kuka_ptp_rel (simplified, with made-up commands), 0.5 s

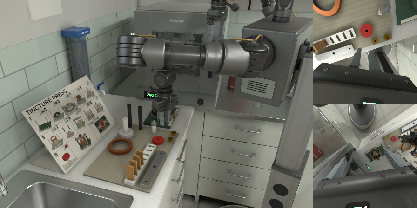R joints 140 7 -88 119 -67 47 -147, 316 -21 1386, 0 0 -100, 0 100 0, 110. L joints 98 43 -118 132 -69 -10 -18, 384 280 1053, 0 -1 -100, -25 -97 1, 22. Torso joints 909. Base. Camera -175 1094 1650, 53 -71 -46, -80 -60 0

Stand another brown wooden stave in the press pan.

L: PTP_REL {A1 1.05, A2 14.77, A3 -1.07, A4 -2.38, A5 -1.41, A6 0.57, A7 -2.75}
